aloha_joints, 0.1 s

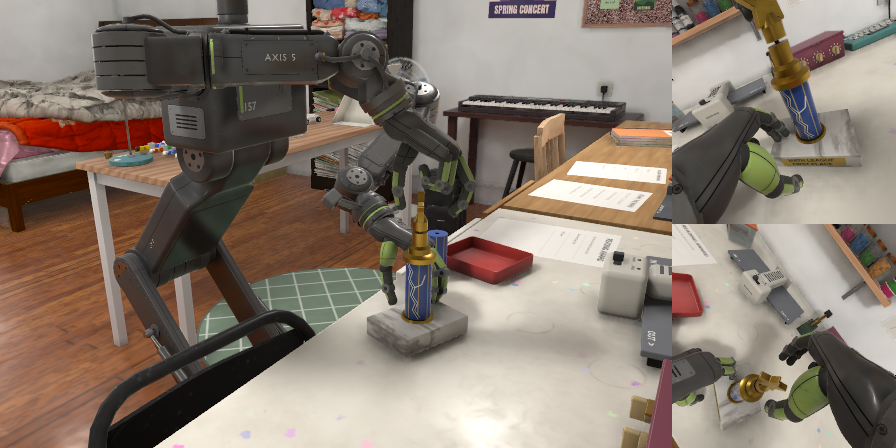R joints 98 45 -97 92 83 -57 24, 572 -179 969, -4 -2 -100, 89 44 -5, 60, tips 15 9 125, 23 84 126, 7 84 126, -10 40 66, -21 39 60. L joints 74 0 -111 83 -164 69 -56, 525 -129 789, 29 -28 -92, -96 -11 -27, 58, tips 15 -10 124, 24 -83 126, 6 -83 125, -10 -40 66, -22 -39 60. Torso joints 384. Base. Camera 944 -902 1211, -56 76 -32, 81 59 -2
[1.296, -0.007, -1.935, 1.452, -2.869, 1.200, -0.985, 0.60, 0.015, -0.010, 0.124, 0.024, -0.083, 0.126, 0.006, -0.083, 0.125, -0.010, -0.040, 0.066, -0.022, -0.039, 0.060, 1.716, 0.793, -1.692, 1.606, 1.442, -0.989, 0.416, 0.62, 0.015, 0.009, 0.125, 0.023, 0.084, 0.126, 0.007, 0.084, 0.126, -0.010, 0.040, 0.066, -0.021, 0.039, 0.060, 0.384, 0.000, 0.000, 0.000]

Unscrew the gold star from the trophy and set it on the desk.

[1.291, -0.005, -1.935, 1.443, -2.858, 1.189, -0.988, 0.60, 0.015, -0.010, 0.124, 0.024, -0.083, 0.126, 0.005, -0.082, 0.126, -0.010, -0.041, 0.066, -0.021, -0.039, 0.060, 1.708, 0.835, -1.693, 1.703, 1.372, -0.953, 0.499, 0.62, 0.015, 0.010, 0.125, 0.023, 0.083, 0.126, 0.007, 0.084, 0.126, -0.010, 0.040, 0.065, -0.021, 0.039, 0.060, 0.384, 0.000, 0.000, 0.000]
